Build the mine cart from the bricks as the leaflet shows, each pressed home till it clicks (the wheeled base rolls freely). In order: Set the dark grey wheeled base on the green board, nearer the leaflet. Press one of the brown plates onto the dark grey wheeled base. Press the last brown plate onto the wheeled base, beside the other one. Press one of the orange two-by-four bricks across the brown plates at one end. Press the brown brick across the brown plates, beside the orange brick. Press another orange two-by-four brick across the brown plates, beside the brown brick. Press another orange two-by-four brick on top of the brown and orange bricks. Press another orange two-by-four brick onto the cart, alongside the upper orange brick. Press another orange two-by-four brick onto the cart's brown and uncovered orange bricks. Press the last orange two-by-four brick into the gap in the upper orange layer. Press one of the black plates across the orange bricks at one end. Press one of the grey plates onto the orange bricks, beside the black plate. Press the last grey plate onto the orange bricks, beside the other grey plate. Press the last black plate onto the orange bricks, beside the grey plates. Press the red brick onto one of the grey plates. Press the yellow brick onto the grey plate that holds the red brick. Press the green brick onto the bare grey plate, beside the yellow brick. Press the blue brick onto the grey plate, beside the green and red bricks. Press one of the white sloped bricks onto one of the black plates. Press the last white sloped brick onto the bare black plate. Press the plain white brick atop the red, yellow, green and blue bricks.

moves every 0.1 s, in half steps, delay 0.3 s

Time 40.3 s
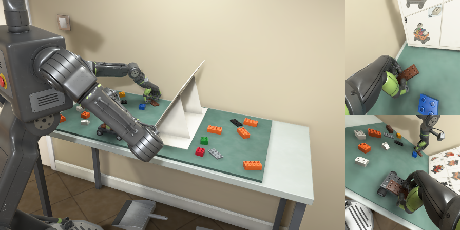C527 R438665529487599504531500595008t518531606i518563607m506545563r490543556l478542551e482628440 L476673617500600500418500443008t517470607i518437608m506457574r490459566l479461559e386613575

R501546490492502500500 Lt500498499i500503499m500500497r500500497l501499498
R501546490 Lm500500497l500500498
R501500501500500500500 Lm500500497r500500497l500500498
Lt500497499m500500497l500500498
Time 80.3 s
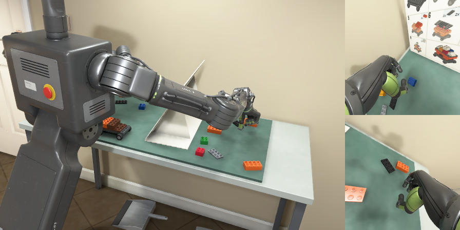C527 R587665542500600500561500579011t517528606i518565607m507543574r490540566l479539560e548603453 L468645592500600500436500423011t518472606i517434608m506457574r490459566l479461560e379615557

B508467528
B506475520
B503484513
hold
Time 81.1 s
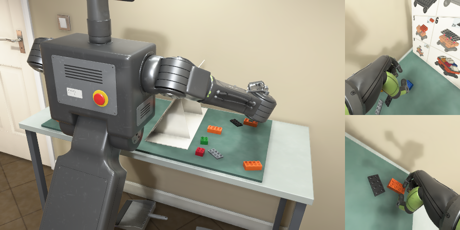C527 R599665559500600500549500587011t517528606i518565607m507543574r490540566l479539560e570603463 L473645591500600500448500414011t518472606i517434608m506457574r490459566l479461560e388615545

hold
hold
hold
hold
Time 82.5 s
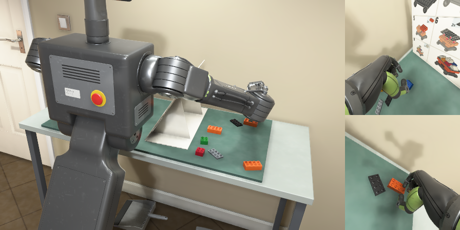C527 R599665560500600500548500588011t517528606i518565607m507543574r490540566l479539560e569603466 L473645591500600500448500414011t518472606i517434608m506457574r490459566l479461560e389615545

R498512505
R498510501
R497508499
hold
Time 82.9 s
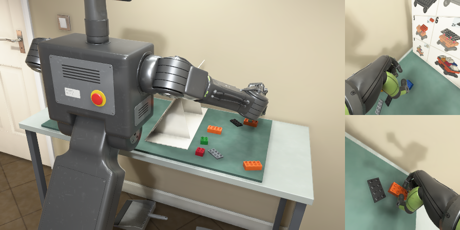C527 R599668564500600500546500589011t517528606i518565607m507543574r490540566l479539560e566604470 L473645591500600500448500414011t518472606i517434608m506457574r490459566l479461560e389615545

hold
R497498497
Ri499501501
Rt500505500i500496501
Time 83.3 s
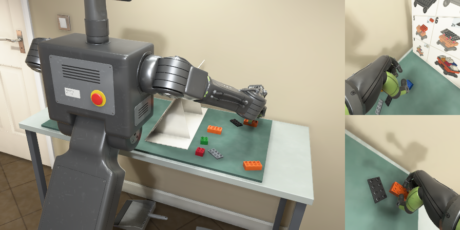C527 R599670565500600500546500589011t517528606i518565607m507543574r490540566l479539560e565605471 L473645591500600500448500414011t518472606i517434608m506457574r490459566l479461560e389615545

hold
Rt500503500i500498500
Rt500502499i500499499m500500499r500500499l500500499
Rt501505497i501496497m500500497r500500497l501500498
Rt501507496i501493497l501500497
Rm500500497r500500497
Rm500500497r500500497l501500497
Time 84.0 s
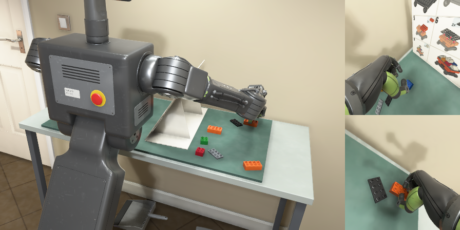C527 R599670565500600500546500589007t517531607i518563607m507543574r490540566l479539559e565605471 L473645591500600500448500414011t518472606i517434608m506457574r490459566l479461560e389615545

Rt501505498i501495499m500500497r500500497
Rt501504498i501497499m500500497r500500497l501501498
Ri501496499m500500497r500500497l500500498
R497492499t501506497i501495498m500500497l500500498 L496500500500498500500
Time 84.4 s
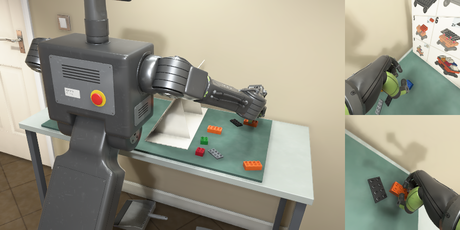C527 R599670565500600500546500589007t517531606i518563607m507543570r490540562l479539556e565605471 L473645591500600500448500414011t518472606i517434608m506457574r490459566l479461560e389615545

R497480497i501494498m500500497r500501497l500500498 L494502501500494500500
R492460497502496499500t500504499i500496499m500500497 L488504503500488500500
R482442495502492499500t500503499i500497499m500501498l500501499 L483508506500482500500
R468428488500486500500m500501500r499502500 L476512506500474500500
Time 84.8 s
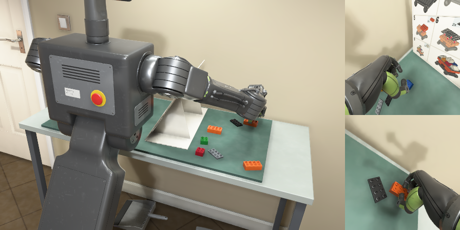C527 R599669564500600499546500589007t518531606i518563607m507543565r491540558l479539553e566605471 L472645592500600500450500413011t518472606i517434608m506457574r490459566l479461560e389615545

R453418484500480500500l500502500 L471516509500468500500
R443414480499476503500t501504498i501496498 L469520509500466500500
R440414479499472503500t501505498m500501499r500501499l500501500 L470520511502466499500
R438414479500472500500i501495498l500500499e518466477 L470520511502464499500
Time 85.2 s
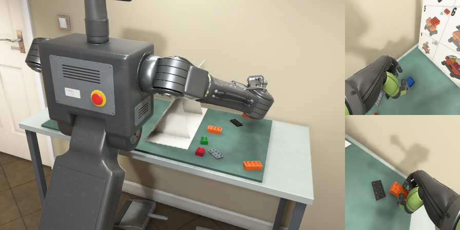C527 R593654562501600501536499593007t517531606i518563608m507544564r490542557l479540552e571600463 L468648593500600500467500406011t518472606i517434608m506457574r490459566l479461560e389618543

R436414480500472500500t501507497i501494497l500500499 L470520511500464500500
R437414478498470501500 L470520511500464500500
R437414478499470503500i501493497 L469520509501464502500
R438412479499472503500t500508497i501492497r500500499 L469520509501464502500
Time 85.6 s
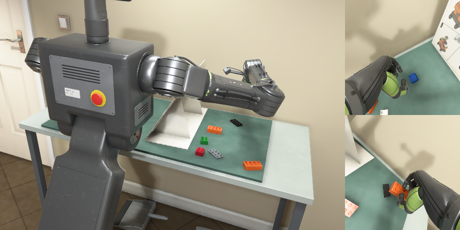C527 R582638558501600501519499598008t518531606i518563608m507545563r490543557l478541552e574595458 L463652596501600500490500400011t518472606i517434608m506457574r490459566l479461560e389620542

R438412479500472500500m500500499 L470518511500466500500
R436412480500472500500 L470518511500468500500
R436414478498472501500t501509496 L474518510500470500500e511502500
R441418480499472503500 L476516506500474500500e509500500
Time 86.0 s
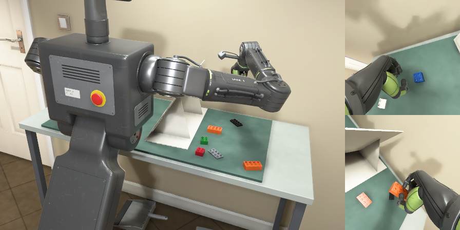C527 R567617553501600501494499600008t517531607i518563608m507545563r490543556l478541551e577587455 L455658599500600500521500402011t518472606i517434608m506457574r490459566l479461560e392623540

R446426483499474503500 L481514506500478500500
R453436484500478500500 L486514504500484500500
R460450485500482500500 L492514501500492500500
R469466490500488500500 L494510501500496500500
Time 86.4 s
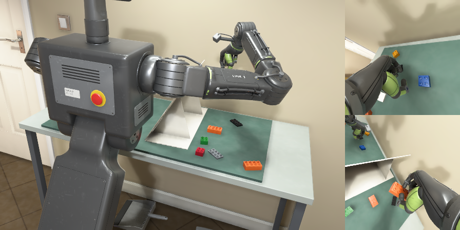C527 R556602549500600500476500597007t518531607i518563608m507545562r490543556l478541551e577584457 L451661601500600500539500408011t518472606i517434608m506457574r490459566l479461560e393623539

R480482494500492500500
R489494496498496501500
hold
hold
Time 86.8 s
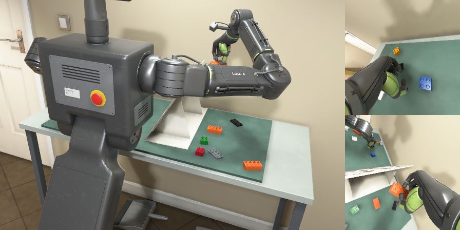C527 R548592546501600501464500593007t518531607i518563608m507545562r490543556l478541551e576580460 L450664602500600500545500411011t518472606i517434608m506457574r490459566l479461560e395624539

hold
hold
R497498497
R497500497
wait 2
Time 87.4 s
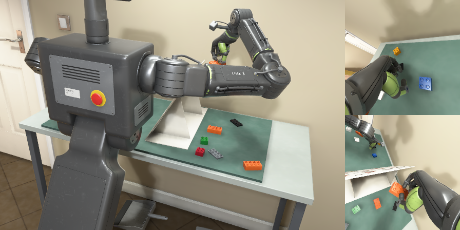C527 R548593546500600500463500593007t518531607i518563608m507545562r490543556l478541551e576580460 L450664602500600500544500410011t518472606i517434608m506457574r490459566l479461560e394624539

hold
B499503500
B496513500
B492527500
L488498499 B487539500
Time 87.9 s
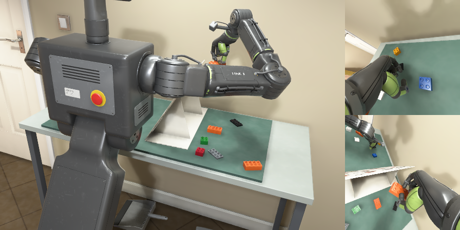C527 R548593546500600500463500593007t518531607i518563608m507545562r490543556l478541551e576580460 L450664602500600500544500410011t518472606i517434608m506457574r490459566l479461560e394624539

B484549501
B482554501
B482556500
B483554500
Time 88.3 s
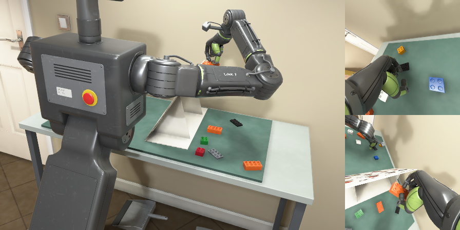C527 R534593547500600500463500593007t518531607i518563608m507545562r490543556l478541551e559580462 L436664602500600500544500410011t518472606i517434608m506457574r490459566l479461560e376624539

B485548500
B487539500
B491527500
Ri502491495 B496514500
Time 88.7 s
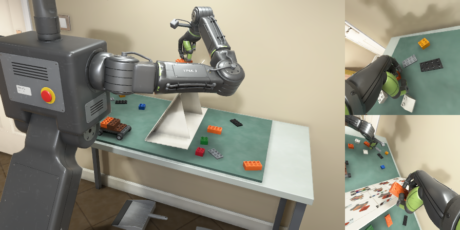C527 R507593548500600500463500593007t518531607i518563608m507545562r490543556l478541551e534580463 L410664604501600500545500410011t518472606i517434608m506457574r490459566l479461560e353624541

L507498497501500502500
R510502498501500502500
hold
Rt500506497i501494497
